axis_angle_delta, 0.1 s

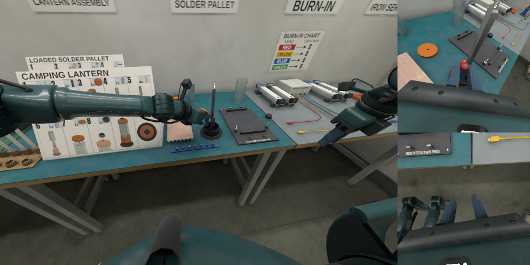R 331 -458 891, 17 4 -98, 17 -99 -1, 36. L 553 -123 883, 50 -71 -50, -82 -57 -1, 17. Base. Camera 113 -15 1170, 75 -14 -64, -18 -98 0

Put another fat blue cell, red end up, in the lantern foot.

right position: 0.0 0.0 0.0
left position: 0.1 0.0 -0.1; rotation: 0.96 -0.17 0.24 0.3; gripper: 1.2
base: 0.0 0.0 0.0
